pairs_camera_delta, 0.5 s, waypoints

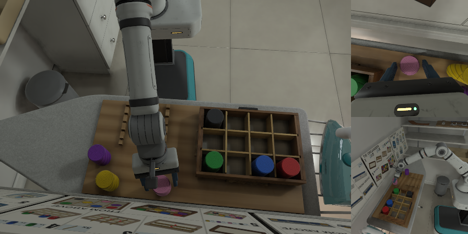R -41 185 674, 9 73 68, -99 15 -3, 69. Base. Camera 1649, -3 -39 -92

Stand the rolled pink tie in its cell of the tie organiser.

position x=+0 y=+0 z=+0 rotation rx=+0.0 ry=+0.0 rz=+0.1 grip=-24 | base forward=+0 left=+0 turn_left=+0.0
